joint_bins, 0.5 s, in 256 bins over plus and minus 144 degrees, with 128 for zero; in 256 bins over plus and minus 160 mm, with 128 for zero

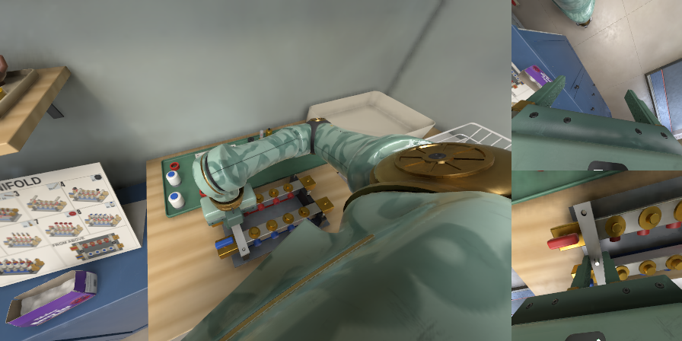R joints 61 39 -72 138 119 -135 -18, 289 -136 976, 0 -1 -100, -33 -94 1, 22. L joints 88 120 -68 137 -118 121 -172, 204 463 1123, 0 1 -100, -50 87 0, 110. Torso joints 378. Base. Head -42 50. Camera 110 -52 1410, 48 -43 -77, -67 -74 0

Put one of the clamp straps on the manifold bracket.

128 128 128 128 128 128 128 74 128 128 128 128 128 128 128 255 128 128 128 128 128 128
